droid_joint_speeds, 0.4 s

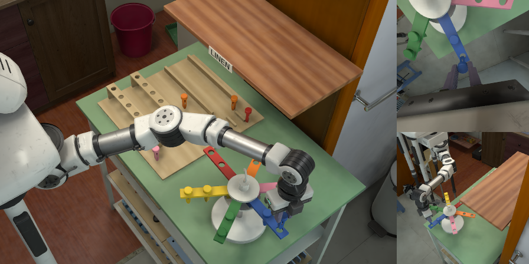R joints 23 108 91 51 76 101 31, 673 -493 254, 1 0 -100, 97 -26 1, 23. Torso joints 633. Camera 84 -879 1411, 39 50 -77, 80 -61 1

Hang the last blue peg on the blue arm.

[-0.02, -0.02, 0.00, 0.05, 0.01, -0.03, -0.02, 1.00, 0.000]
